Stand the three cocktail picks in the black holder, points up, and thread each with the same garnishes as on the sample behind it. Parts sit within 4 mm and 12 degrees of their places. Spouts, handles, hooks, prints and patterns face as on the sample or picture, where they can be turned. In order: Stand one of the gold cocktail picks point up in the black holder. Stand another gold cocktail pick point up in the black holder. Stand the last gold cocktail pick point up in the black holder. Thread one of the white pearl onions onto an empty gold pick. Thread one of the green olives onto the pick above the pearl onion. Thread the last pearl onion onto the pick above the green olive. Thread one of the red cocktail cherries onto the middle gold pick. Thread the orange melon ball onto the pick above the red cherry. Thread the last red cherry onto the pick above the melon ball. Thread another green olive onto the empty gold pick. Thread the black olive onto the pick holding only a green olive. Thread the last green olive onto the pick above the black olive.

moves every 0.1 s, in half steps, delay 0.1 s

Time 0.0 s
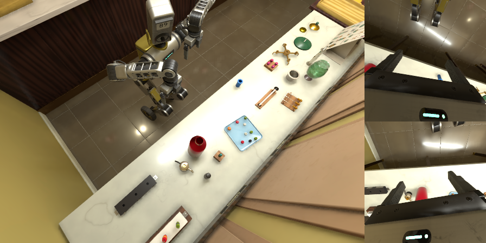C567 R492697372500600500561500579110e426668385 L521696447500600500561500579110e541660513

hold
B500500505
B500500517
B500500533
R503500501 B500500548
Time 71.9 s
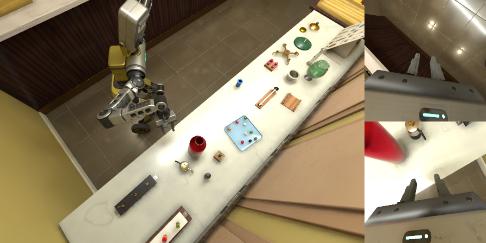C567 R489734333516591463408500460045e411702339 L526692597519586548457551426028e452678568

hold
hold
hold
B500500497
B500500493
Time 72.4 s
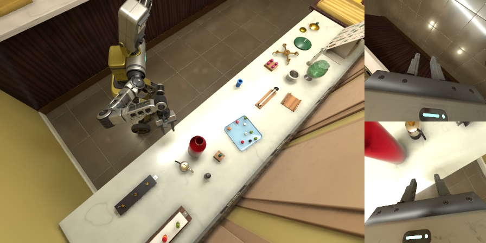C567 R488734333516591463408500460045e411702339 L526692597520586548456551426028e452678568

B500500487
B500500482
B500500477
L501500497 B500500471
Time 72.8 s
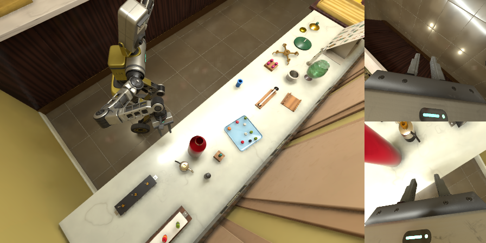C567 R482734329514591462406500465045e405702340 L533692591522586547452551429028e457678566

R497500499 B500500466
B500500461
B500500457
B500500452
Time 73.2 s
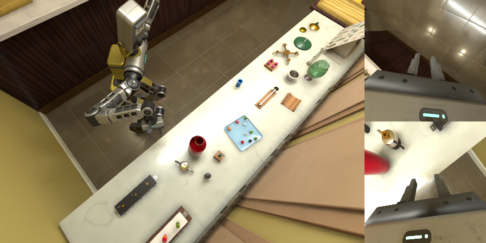C567 R466734323510591460403500476045e391702342 L547692576527586544445551434028e469678560

L502500499 B500500448
B500500443
B500500439
B500500435
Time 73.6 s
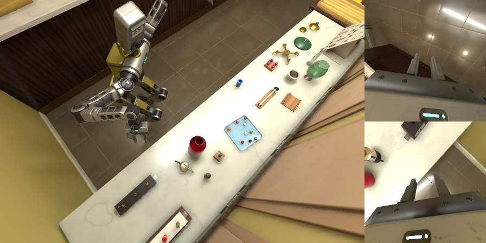C567 R443734316503591459400500492045e372702348 L565692553534586539434551444028e485678550

B500500432
B500500429
B500500426
R498500501 B500500423
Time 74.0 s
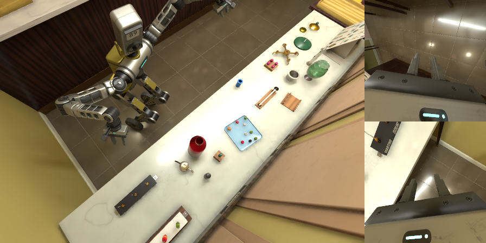C567 R412734314495591460401500513045e349702360 L581692520541586531424551459028e502678534

L499500498 B500500420
B500500418
B500500416
B500500415
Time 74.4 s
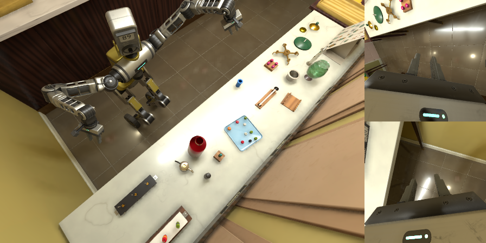C567 R381734319486591462406500534045e332702374 L590692484547586522417551476028e514678517

B500500413
B500500413
B500500412
B500500412
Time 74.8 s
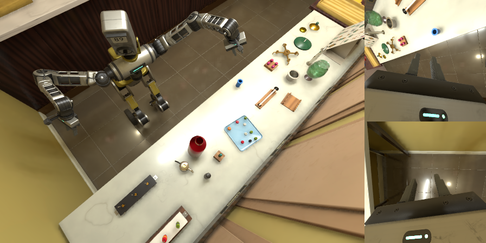C567 R342734335476591467420500559045e309702405 L590692433551586507414551501028e527678484

B500500412
B500500413
B500500413
B500500414
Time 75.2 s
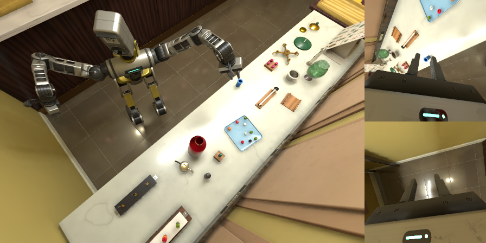C567 R312734358468591474438500578045e299702435 L577692390551586494417551523028e530678454

B500500415
B500500418
B500500420
B500500422
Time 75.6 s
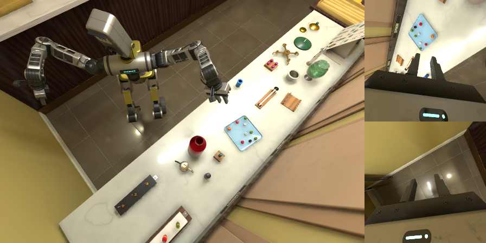C567 R293734383463591482456500590045e296702458 L558692357549586483424551540028e526678433

B500500424
B500500427
B500500431
B500500434
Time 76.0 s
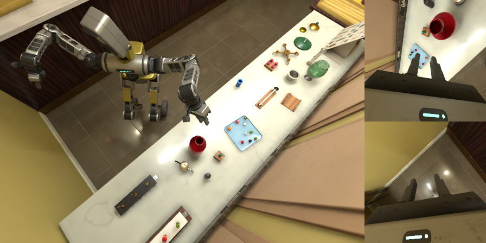C567 R279734413460591491477500597045e298702485 L531692328544586472435551556028e517678409

B500500438
L502500499 B500500442
R499500498 B500500446
B500500450
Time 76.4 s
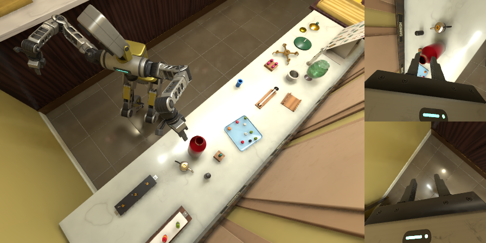C567 R272734441459591499497500600045e307702511 L503692308537586464448551568028e503678388

L501500502 B500500455
B500500460
B500500465
B500500470
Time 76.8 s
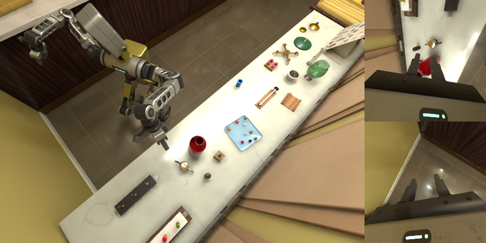C567 R271734457459591503508500600045e312702521 L485692300533586460455551573028e496678380

B500500475
L502500499 B500500480
R501500497 B500500485
L503500501 B500500490
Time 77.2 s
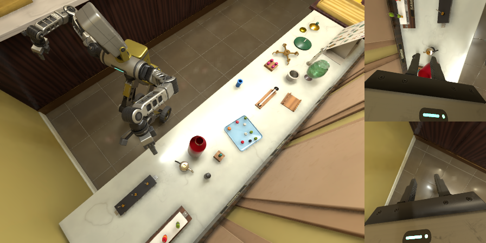C567 R271734468460591506516500599045e318702530 L473692295530586458461551577028e489678373

hold
B503500504
B508500514
R499500498 B515501525
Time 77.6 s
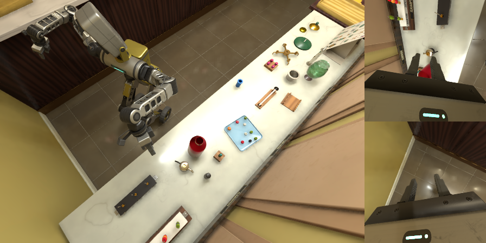C567 R271734467460591506515500599045e318702530 L474691295530586458461551576028e489678373

R499500496 L501502497 B522501535
B528501545
L502500499 B533501554
B537502561
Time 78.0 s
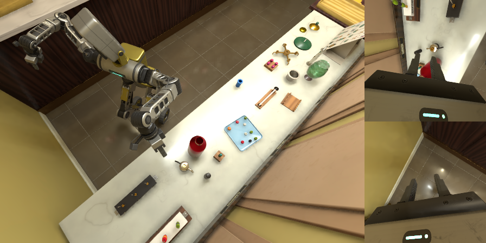C567 R267734441459591502504500600045e308702512 L488692293535586461453551572028e494678373

R501498497 L503500501500498500500 B541503568
L502502499 B545503573
B548503578
B549504580
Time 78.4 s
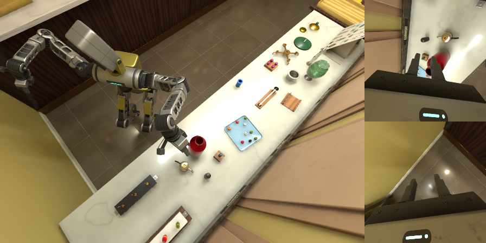C567 R267734394460591493484500599045e293702473 L514691294542586470438551560028e503678373

B549504581
B549504581
R500500500 B548504580
B547503576
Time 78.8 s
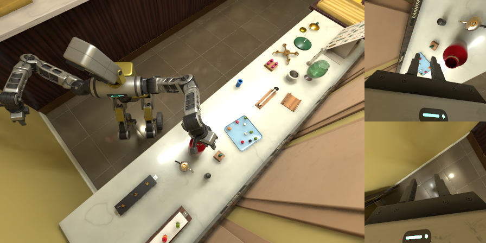C567 R283734334463591483458500591045e286702411 L547691304549586482425551541028e516678378

B544503571
B540502566
B535502559
B530502551
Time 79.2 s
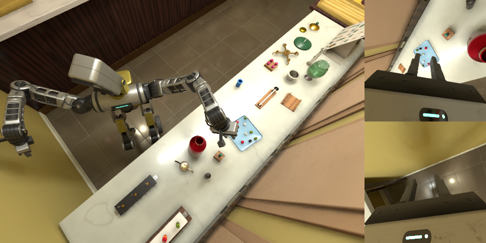C567 R304734293467591476441500581045e292702370 L569692317551586492418551525028e524678383

R499500503 B525501541
R499500503 L500500500 B519500531
L497498499 B513500521
L497498499 B506500510
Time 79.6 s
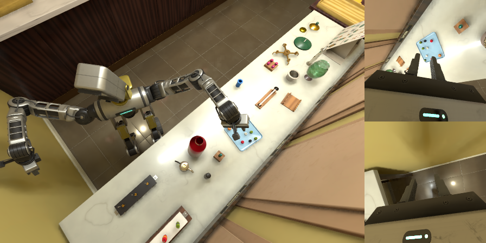C567 R316734276469591473434500575045e297702353 L579692324552586497416551518028e527678386

R499498503 L499500498
R497500503
hold
L500500500
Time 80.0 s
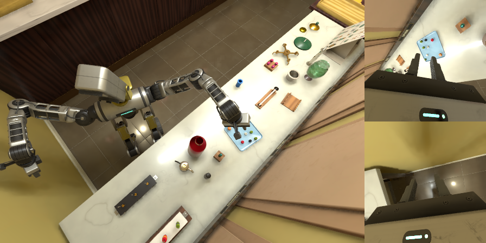C567 R317734275470591473433500574045e298702350 L579692325552586497416551517028e528678386

hold
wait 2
L510506504
L522512511497498499500
L533530519490488497500e526530522
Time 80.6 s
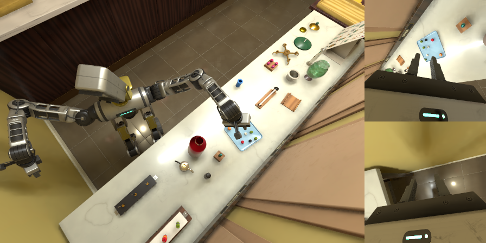C567 R317734275470591473433500574045e298702350 L581693326552585497416552516028e529679387

L541546522483476494500
L546562523476464493500e537552539
L544568524468456491500e537558544
L541572522461454490500
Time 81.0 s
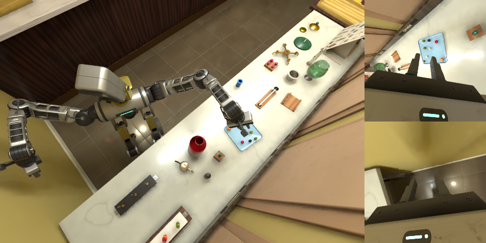C567 R317734275470591473433500574045e298702350 L590705330557582496418556487028e536689394

L540574519460454490500
L537574518460454490500e524564538
L535576518460454490500
L536578520458456491500
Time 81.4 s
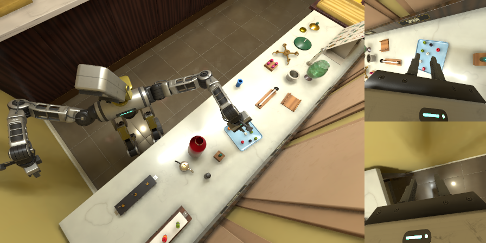C567 R317734275470591473433500574045e298702350 L598721334565576493434551445028e541702403

L535578518456458492500
L534578516454458492500
L534580516452458493500
L535580518452460493500
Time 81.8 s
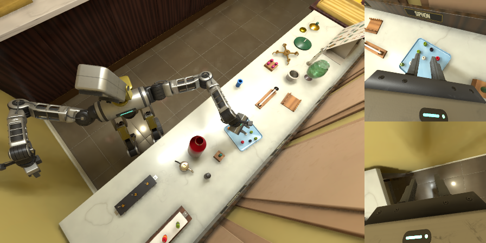C567 R317734275470591473433500574045e298702350 L605735337571570490455534417028e543711409

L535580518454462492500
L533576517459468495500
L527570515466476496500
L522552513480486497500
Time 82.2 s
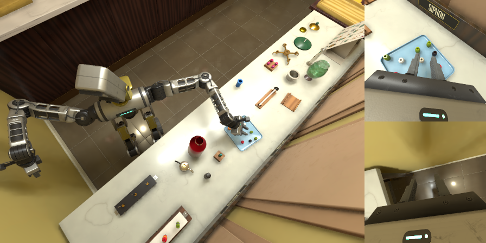C567 R317734275470591473433500574045e298702350 L613754341577562487481503402028e542720415

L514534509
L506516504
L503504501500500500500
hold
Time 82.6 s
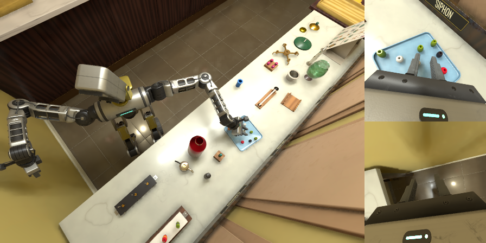C567 R317734275470591473433500574045e298702350 L615758343578562487483500401028e542721416

hold
hold
L492492501
L480484504
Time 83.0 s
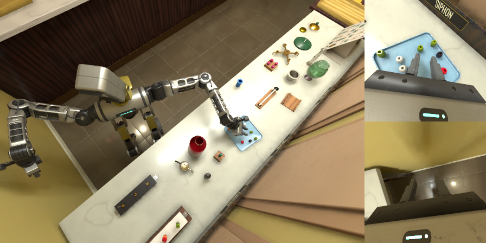C567 R317734275470591473433500574045e298702350 L615758343578562487483500401028e542721415

L465474505
L457468506
L464472506
L474482506
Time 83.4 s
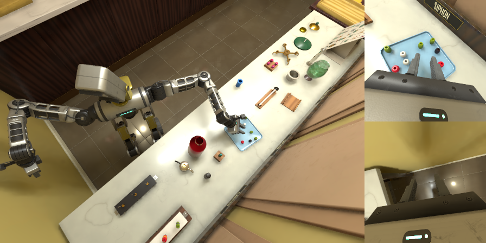C567 R317734275470591473433500574045e298702350 L607752344578561487483500401028e541723419

L488490503
L496496500
hold
hold
hold
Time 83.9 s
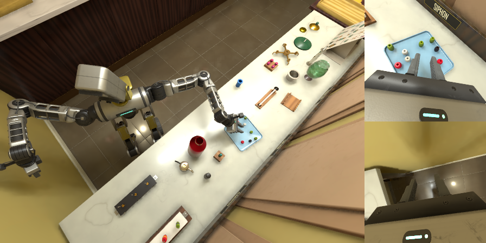C567 R317734275470591473433500574045e298702350 L605750344578562487483500401028e541723420

L502506506500488500500
L506508510500476500500
L508510514500468500500
L507512519500464500500
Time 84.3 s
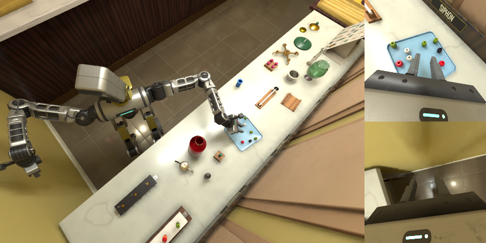C567 R317734275470591473433500574045e298702350 L606751346579562496495500400028e542722418

L506514521500460500500
L506512521500460500500
L506512521500460500500
L506514519500460500500
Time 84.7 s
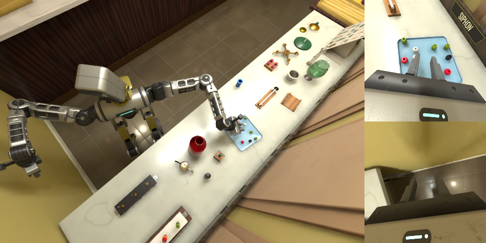C567 R317734275470591473433500574045e298702350 L607755351576562521527500404028e544717408

L506514519500460500500
L505512517500460500500
L504510516500466500500
L503508512500472500500
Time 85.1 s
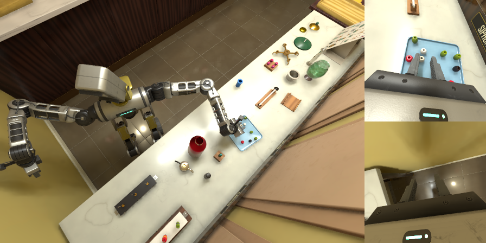C567 R317734275470591473433500574045e298702350 L608757354567561541553500415028e545715398

L501506508500484500500
hold
hold
hold
hold
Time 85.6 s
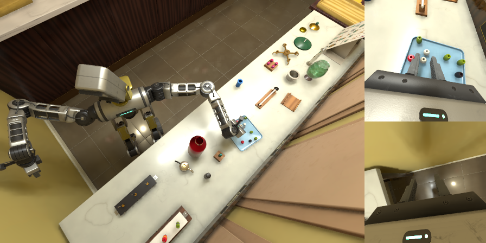C567 R317734275470591473433500574045e298702350 L609758355564561546559500419028e545715396

L504506505
L507514508501500502500
L511526511
L512532508
L507528506
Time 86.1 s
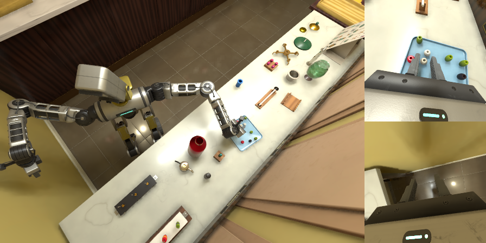C567 R317734275470591473433500574045e298702350 L610761357564562546559500419028e545716396

L503520503
L501510502
L500504500
hold
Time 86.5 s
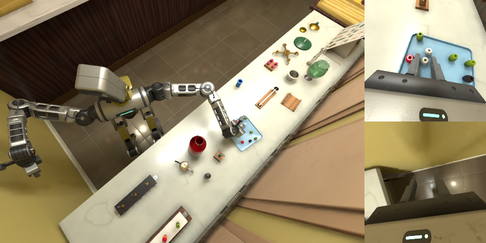C567 R317734275470591473433500574045e298702350 L611765358564562546559500419028e545718396

L500500500500502500485
L500500500
L500500500500500500500
hold
